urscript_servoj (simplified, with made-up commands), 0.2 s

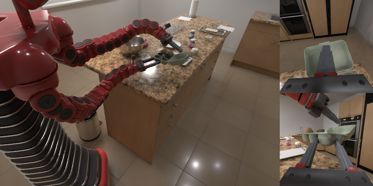R joints -34 15 -17 13 56 16 91, 673 275 1080, 96 9 27, 11 -99 -6, 47. L joints 55 32 -18 4 65 -26 120, 805 235 1162, 62 -69 -37, -74 -67 1, 0. Torso joints 621. Camera 386 -667 1602, 14 75 -64, 99 -16 3
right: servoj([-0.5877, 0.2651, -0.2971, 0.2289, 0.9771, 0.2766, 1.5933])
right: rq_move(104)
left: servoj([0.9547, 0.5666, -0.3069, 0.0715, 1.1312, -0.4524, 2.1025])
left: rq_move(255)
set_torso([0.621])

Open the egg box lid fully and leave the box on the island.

right: servoj([-0.5926, 0.2654, -0.2933, 0.2285, 0.9742, 0.2772, 1.6026])
right: rq_move(120)
left: servoj([0.9596, 0.5661, -0.3103, 0.0726, 1.1282, -0.4515, 2.1058])
left: rq_move(254)
